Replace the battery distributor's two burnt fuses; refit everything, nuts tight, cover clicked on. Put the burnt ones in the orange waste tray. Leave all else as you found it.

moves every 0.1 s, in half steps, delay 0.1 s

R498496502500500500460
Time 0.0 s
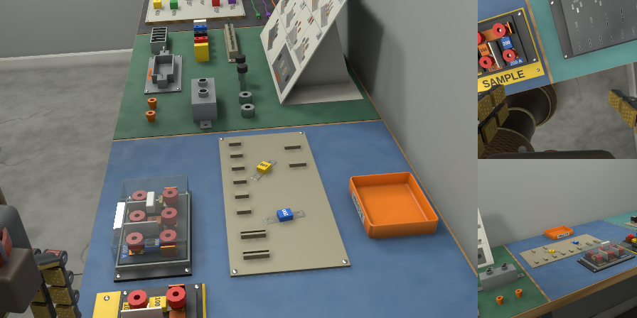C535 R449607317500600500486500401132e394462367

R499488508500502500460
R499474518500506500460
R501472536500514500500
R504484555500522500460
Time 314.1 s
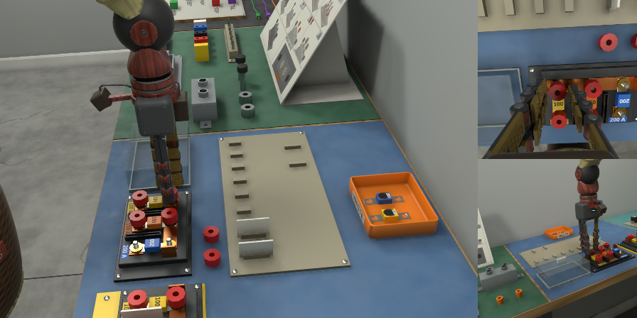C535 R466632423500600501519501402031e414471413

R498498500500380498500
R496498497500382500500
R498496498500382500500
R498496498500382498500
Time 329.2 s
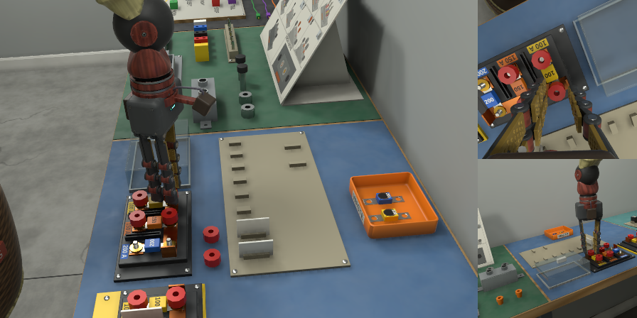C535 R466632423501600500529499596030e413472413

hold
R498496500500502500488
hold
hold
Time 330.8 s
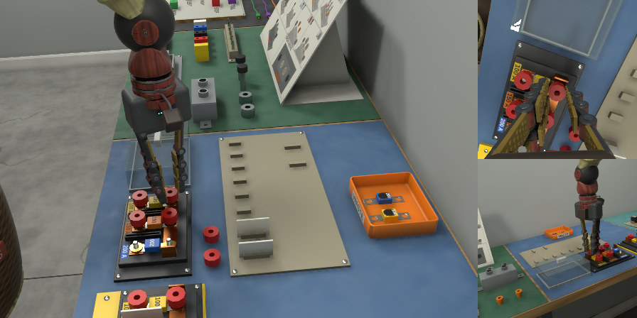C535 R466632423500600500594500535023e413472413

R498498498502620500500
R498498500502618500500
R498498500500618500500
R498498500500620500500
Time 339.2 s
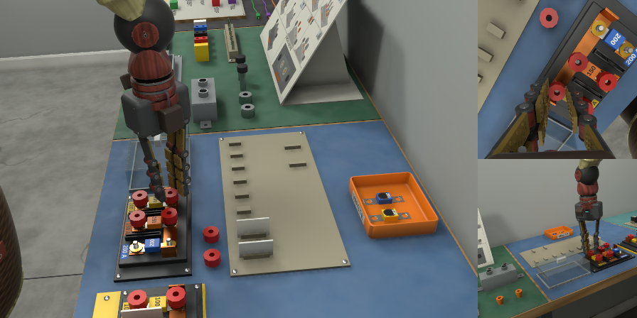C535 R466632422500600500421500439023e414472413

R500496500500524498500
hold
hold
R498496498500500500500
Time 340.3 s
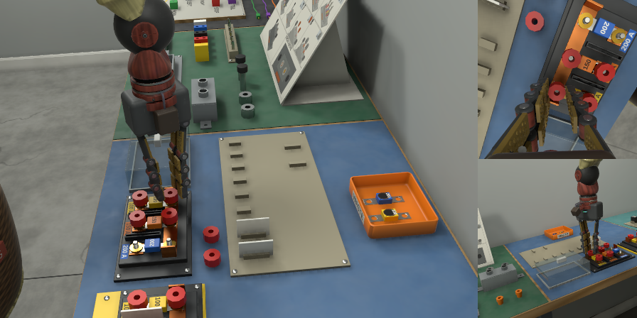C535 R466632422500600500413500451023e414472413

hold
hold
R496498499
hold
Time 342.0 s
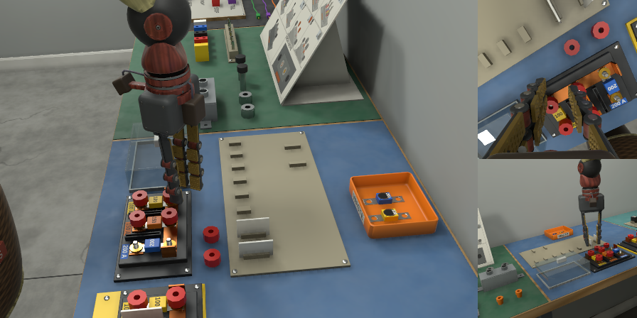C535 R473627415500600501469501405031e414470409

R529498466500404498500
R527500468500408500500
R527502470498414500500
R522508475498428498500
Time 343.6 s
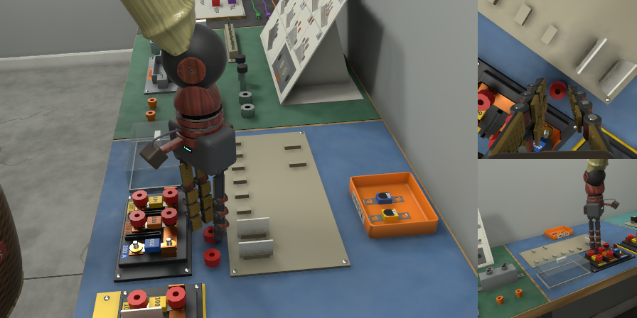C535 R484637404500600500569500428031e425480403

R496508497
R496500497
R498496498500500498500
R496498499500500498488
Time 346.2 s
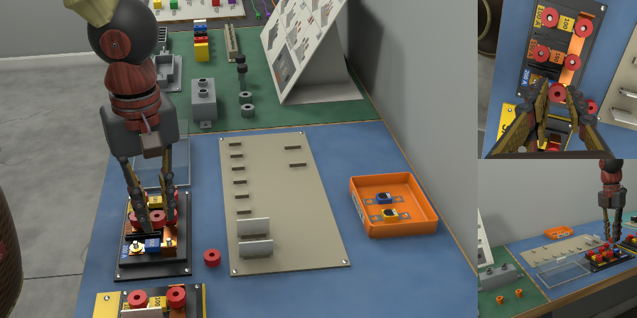C535 R463626398501600500588499548023e408467400

R465502489500436502500
R477514493500458502500
R485524494500476500500
R492518497500488500500
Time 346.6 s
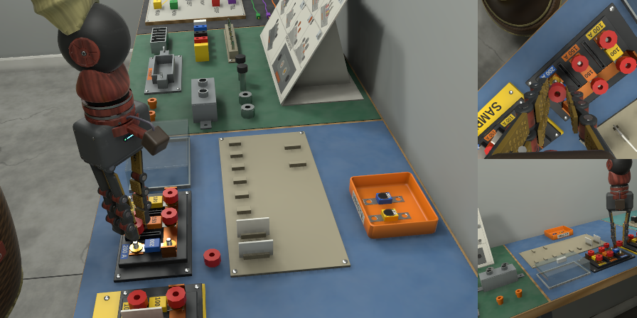C535 R456627396501600500556500583023e405466399

hold
hold
hold
R498498498
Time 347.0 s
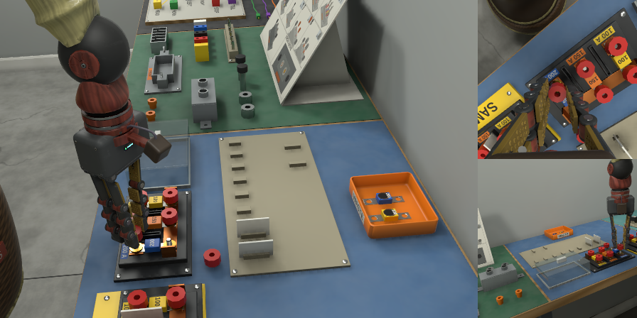C535 R455630396500600500551500586023e407468399

hold
R499500496
hold
R498500498
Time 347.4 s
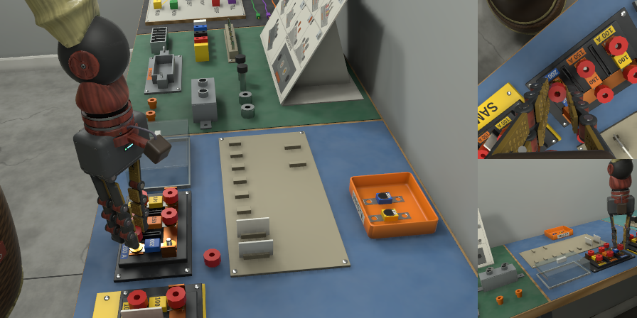C535 R455630395500600500551500586023e407468399

R498504500
R498506500
R498506498
R498504498
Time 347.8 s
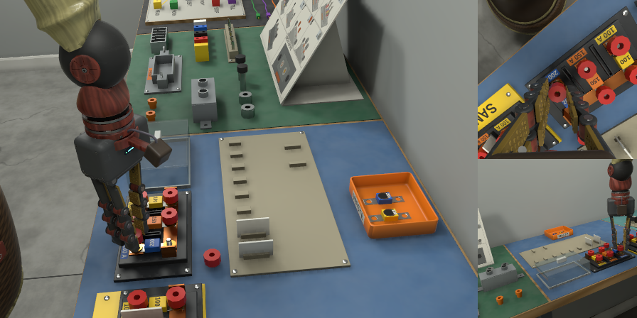C535 R455632395500600500551500586023e408469399

hold
R498496498
hold
hold
hold
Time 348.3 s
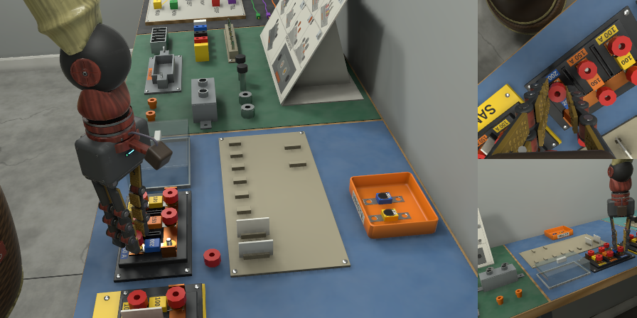C535 R455632395500600500551500586023e409469399

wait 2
R498496498500550498500
R498496498500600498500
R498498500500618498500
R498498500502618498500
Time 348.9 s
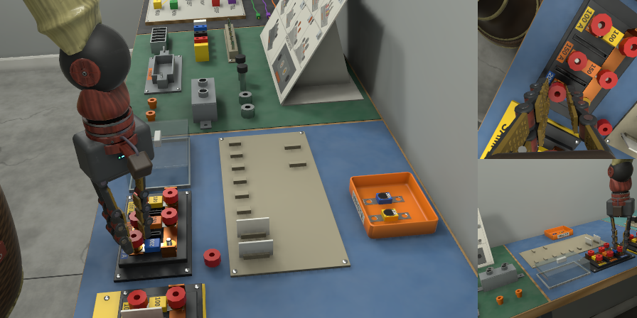C535 R455632395500600500585500553023e409469399

R498498500502618498500
R498498500500620498500
R498498500500620500500
R498498500502620498500
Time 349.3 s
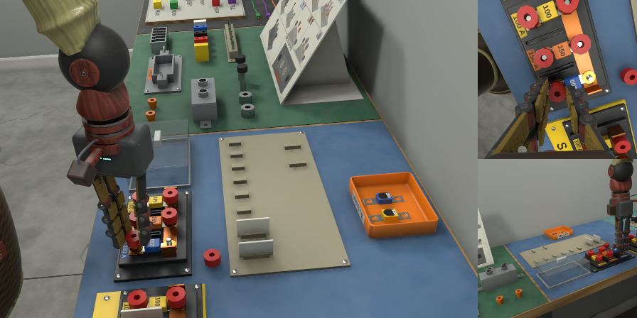C535 R455632395501600500594499467023e409469399

R500498500502620498500
R500498500500618500500
R500498500500618500500
R500498498502620498500
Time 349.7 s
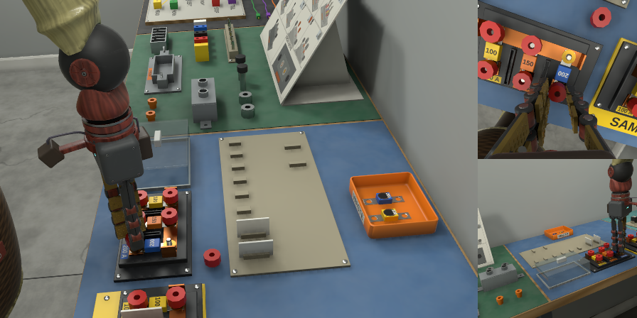C535 R455633396500600500533499406023e409469399

R500498498502620498500
R500498498500618498500
R500498498500618498500
R500498498502620498500
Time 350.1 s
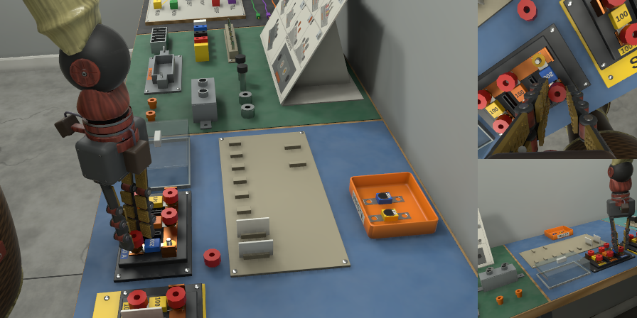C535 R455633396501600500447500415023e409469399

R500498498502620498500
R500498498500620498500
R500498498500620498500
R500498498500618498500
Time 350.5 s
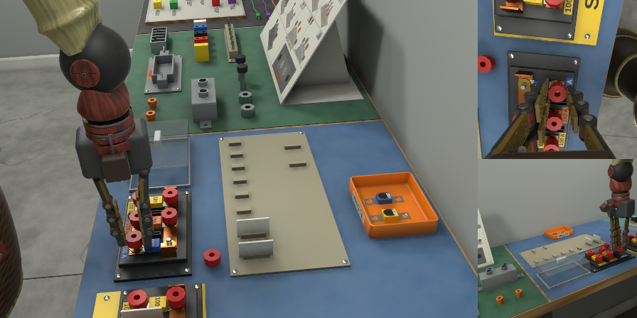C535 R455633396500600500401500489023e409469399

R500498498500618498500
R500498498500620498500
R498498498500620498500
R498498498500610500510
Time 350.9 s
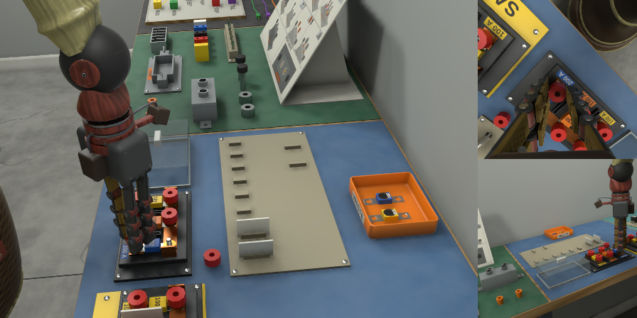C535 R455633396501600500429500571023e409469399

R498498498500570500507
hold
hold
hold
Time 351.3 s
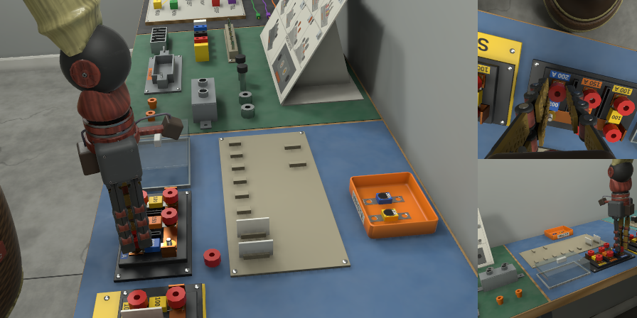C535 R455633396500600500465500593024e409469399

hold
R498496500500492498500
R498496500500450498500
R496496497500406500500
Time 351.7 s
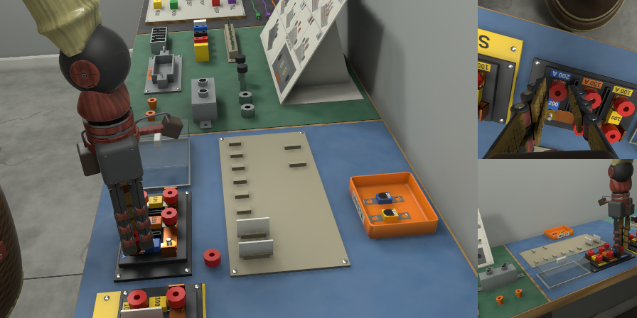C535 R456633396501600500458500591030e409469399

R496496497500386500500
R498496498500382500500
R498496500498380500500
R498496500498380500500
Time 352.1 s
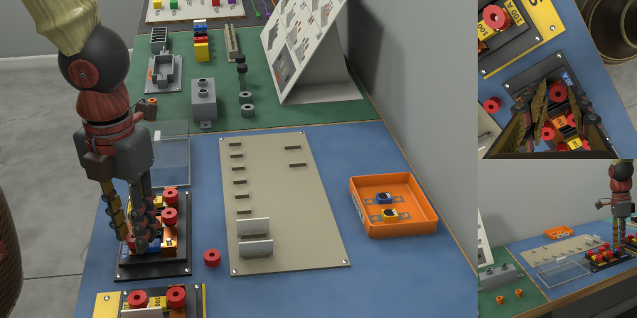C535 R456633395501600500404501528030e409469398

R498498500500382500500
R498498498500382500500
R499496496500382500500
R496496497500380500500
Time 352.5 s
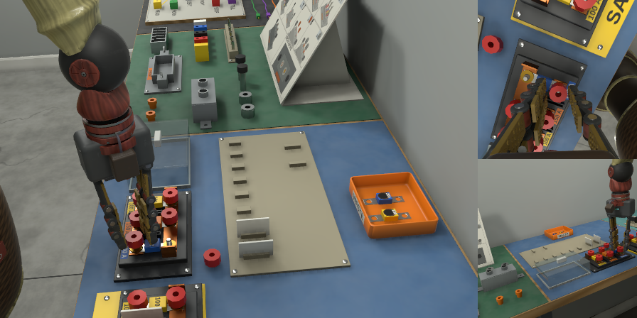C535 R456633396501600500418501443030e409469399

R496498499500380500500
R498498500500382500500
R500496498500382500500
R498496498498380500500
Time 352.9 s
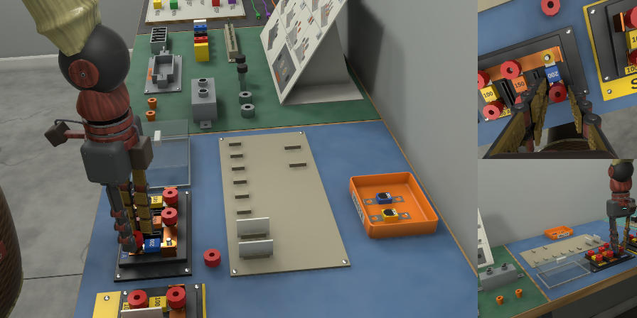C535 R456632396501600500493500400030e409469398

R496498497498380500500
R496498499500382500500
R498498498500382500500
R498496498500380500500
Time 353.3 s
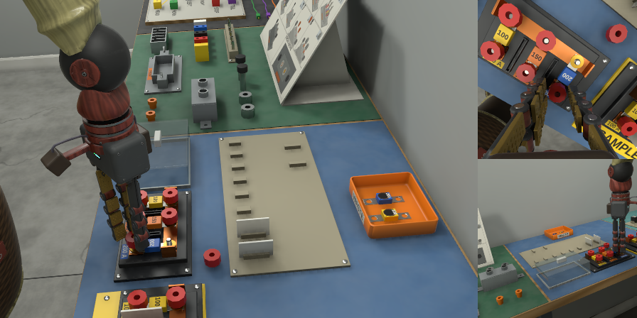C535 R455633396501600500574500433030e409469399

R498496500500380500500
R498496500500382498500
R498498498500382498500
R498498498500382500500
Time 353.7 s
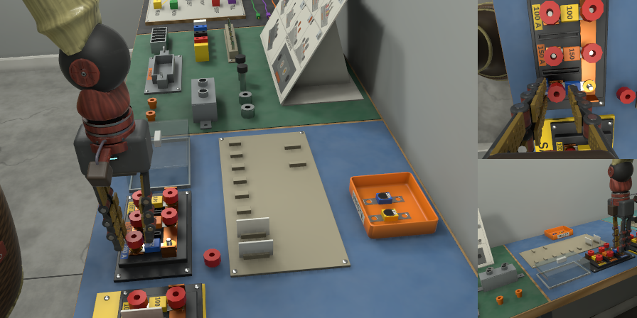C535 R456632396501600500599499516030e409469399

R498498498500380500500
R498498500500388500500
R498498500500432500500
R498498498500476498500
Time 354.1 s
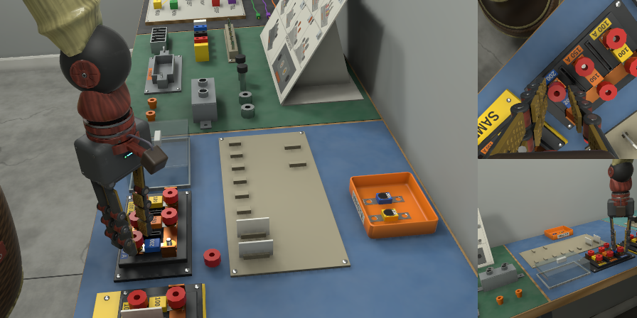C535 R456633396500600500555500584030e409469398

hold
R496496497500500500500
hold
hold
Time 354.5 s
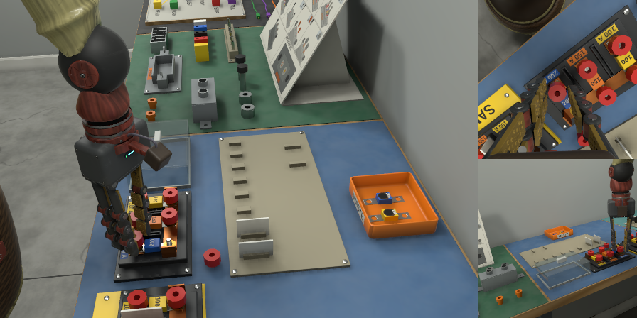C535 R456633395501600500551499586030e409469398

R498498500500500500488
hold
hold
hold
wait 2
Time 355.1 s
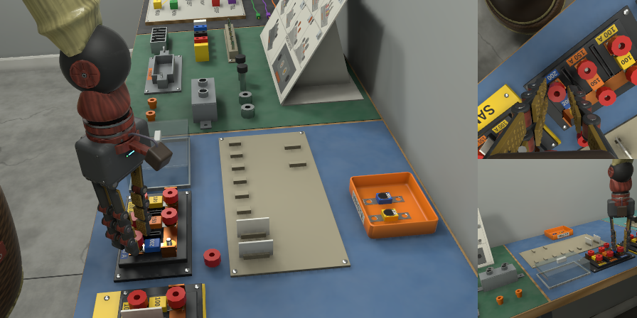C535 R456633396501600500551500586026e409469398

hold
hold
R498496498500508500500
R498496498500550500500
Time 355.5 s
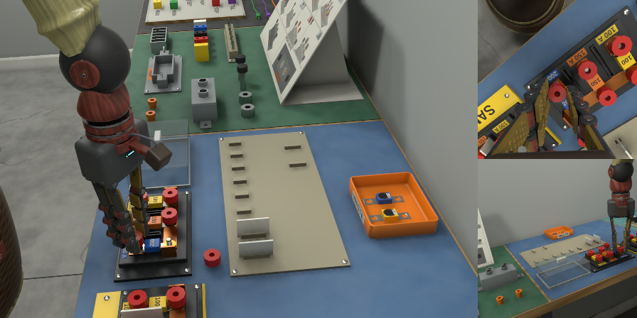C535 R455633395501600500551500586023e409469399

R498496498500594500500
R498496500500614498500
R498496500500620500500
R498496500502620500500
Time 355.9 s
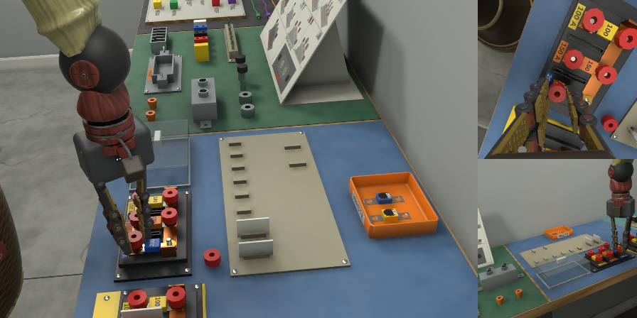C535 R455633395501600500590499543023e409469399

R498496500502618500500
R498496500500618500500
R498496500500620500500
R498496500502620498500
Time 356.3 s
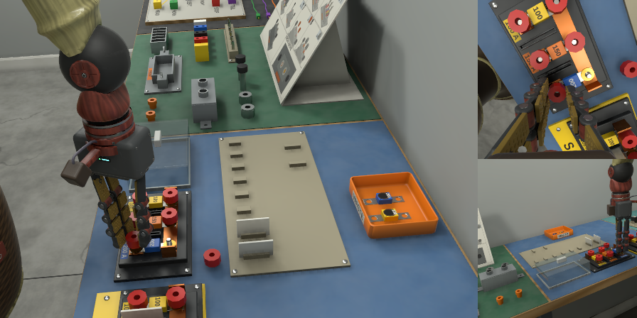C535 R455633395501600500590499457023e409469399

R498496500502620498500
R498496500502620500500
R498496502502618500500
R500496502502618500500
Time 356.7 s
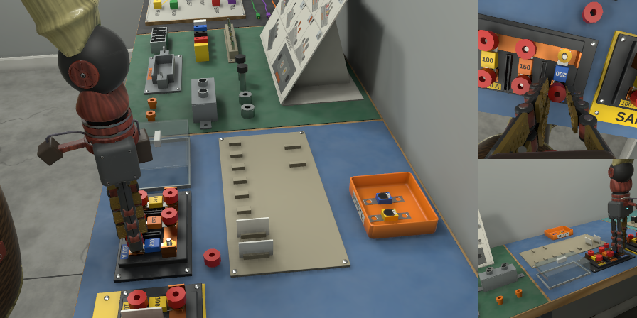C535 R455633395501600500522500402023e409469399

R500496500502620500500
R500496500500620498500
R500496500500620498500
R500496500502618498500
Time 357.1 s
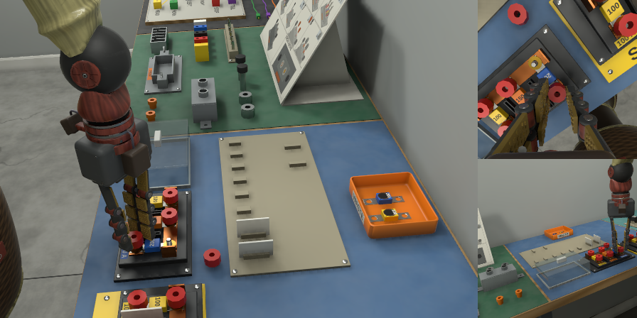C535 R455633395500600500438500422023e409469399

R500496500502618498500
R500496500500620498500
R500496500500620498500
R500496500500620498500
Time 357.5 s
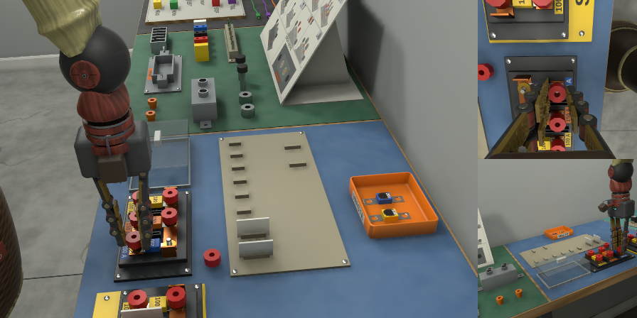C535 R455633396500600500400500500023e409469399

R500496500500620498500
R500496500500618498500
R500496500500610498510
R500496500500570498507
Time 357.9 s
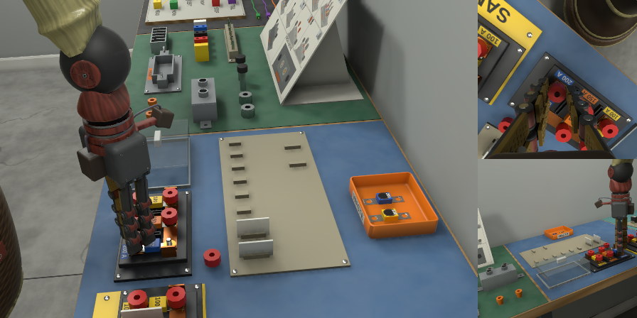C535 R455633396500600500437500578023e409469399

R500496500500526498500
hold
hold
hold
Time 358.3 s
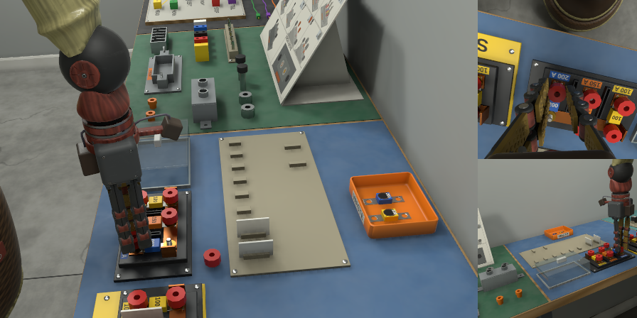C535 R455633396501600500465500594024e409469399

R496498497500490500500
R496498497500450500500
R496496497500406500500
R496496497500384500500
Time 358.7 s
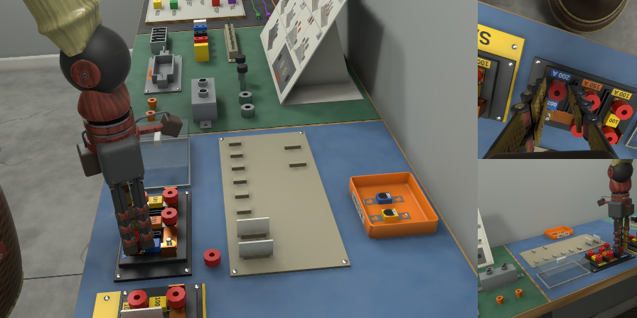C535 R456633396501600500450501587030e409469399

R496496497500382500500
R498496500500382500500
R498496500500380500500
R498498498500380500500
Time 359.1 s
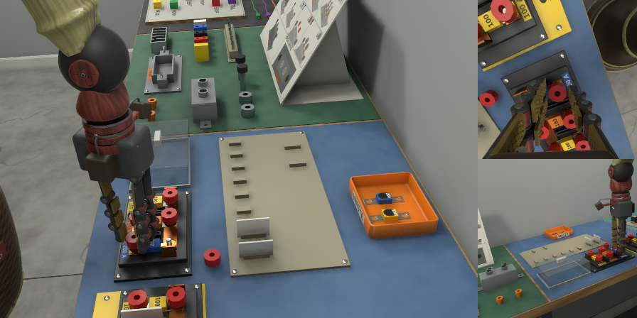C535 R455633396501600500402501517030e409469399

R498498498500382500500
R498498498500382500500
R498496498500380500500
R496496499498380500500
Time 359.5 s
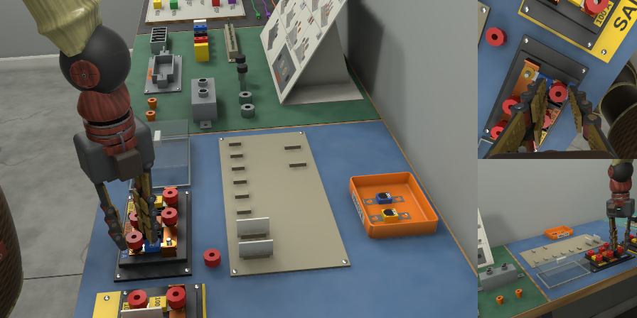C535 R456633396501600500425501434030e409469399

R498496500498382498500
R498498500500382500500
R498498498500382500500
R498498498500380500500
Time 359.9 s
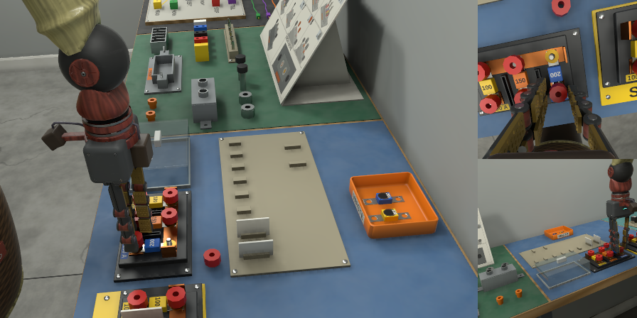C535 R455633396501600500505500400030e409469399

R496496497500380500500
R496496497500382500500
R498496498500382500500
R498498500498380500500
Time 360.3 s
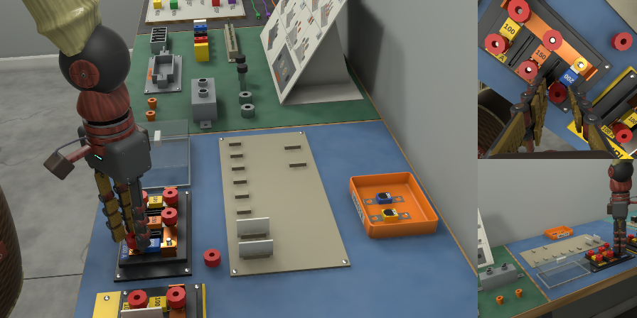C535 R455633396501600500581500441030e409469398

R498498500498380498500
R498498500500382498500
R498498498500382500500
R498498498500382500500
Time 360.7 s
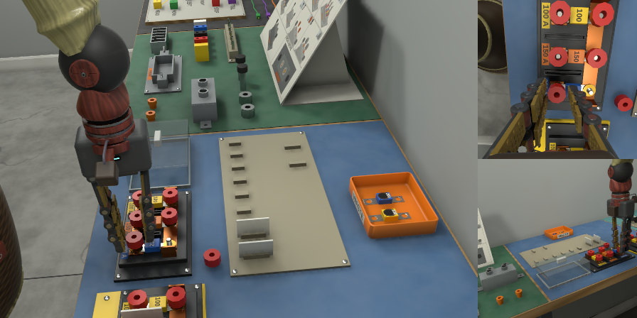C535 R455633396501600500596499527030e409469399

R498498498500390500500
R498496498500430500500
R496496499500474500500
hold
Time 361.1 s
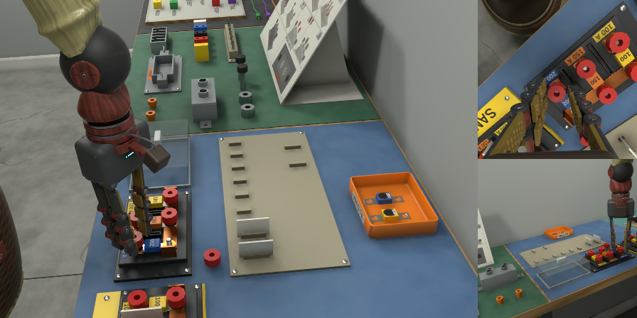C535 R456633396501600500553500585030e409469399

hold
R498498498500502500488
hold
hold
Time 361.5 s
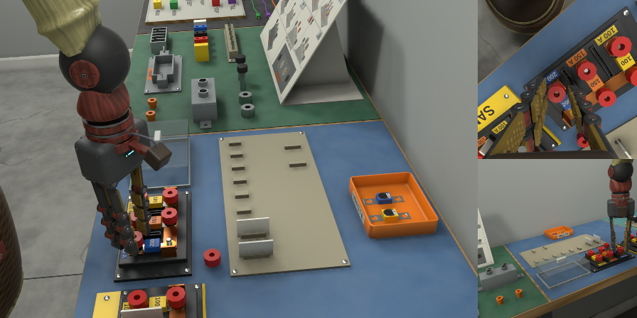C535 R455633396501600500551500586030e409469399

hold
hold
hold
hold
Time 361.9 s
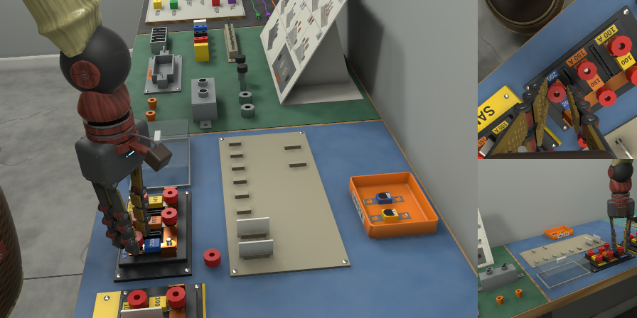C535 R455633396501600500552500586024e409469399

hold
R498496498500508500500
R498496498500548500500
R498496498500594500500
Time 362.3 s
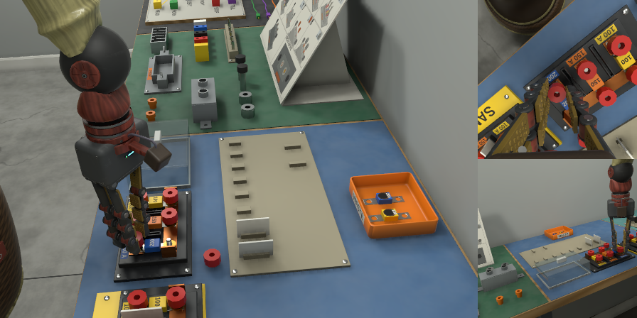C535 R455633396501600500554500584023e409469399

R498496498500614500500
R498496498500618500500
R498496498500620500500
R498496498500620500500
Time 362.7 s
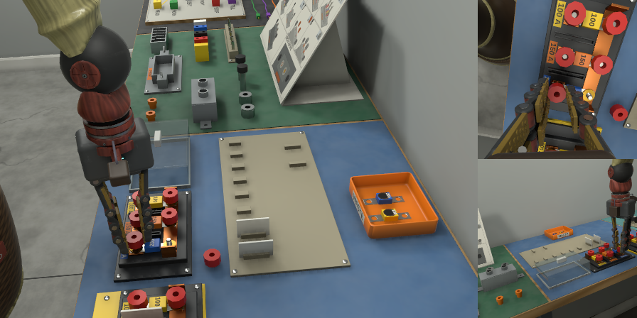C535 R455633396501600500598499522023e409469399

R498496498500618500500
R498496500500618498500
R498496500500620498500
R498496500502620500500
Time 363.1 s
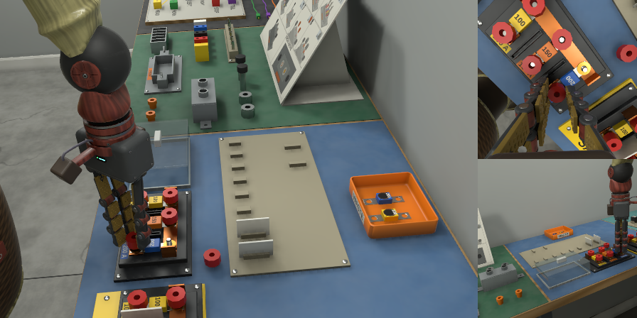C535 R455633395501600500578499438023e409469399

R498496500502618500500
R500496500502618498500
R500496500502620498500
R500496500502620498500
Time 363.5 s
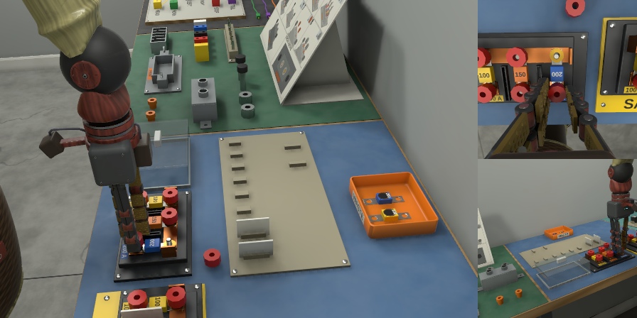C535 R455633395501600500500500400023e409470399

R500496500502620500500
R500496500502620498500
R500496500500620498500
R500496500500618498500
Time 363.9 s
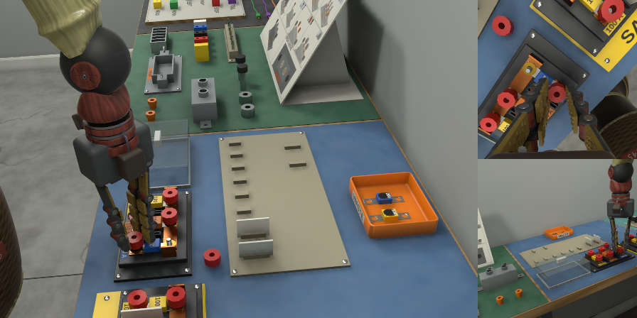C535 R455633395500600500422500438023e409469398

R500496500500618498500
R500496500500620498500
R500496498502620498500
R500496498500620498500
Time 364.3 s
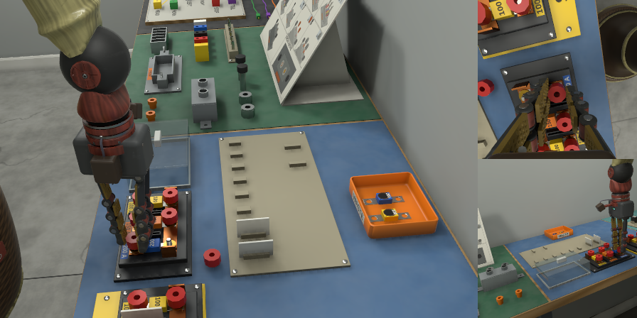C535 R455633396500600500402500522023e409469399

R500496498500620498500
R500496498500610498510
R500496498500570498508
hold
